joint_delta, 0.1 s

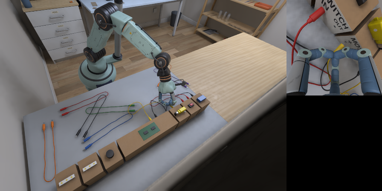R joints -24 17 86 -29 38 108, 628 196 36, 52 -1 -85, 33 -92 21, 1, tips 0 -9 133, 8 3 129, -6 6 134. Torso joints 25. Base. Camera 885 -190 636, -50 38 -78, 54 84 6

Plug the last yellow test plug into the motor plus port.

R501507485505507493499t500505497i498500499m507493494 B500500500
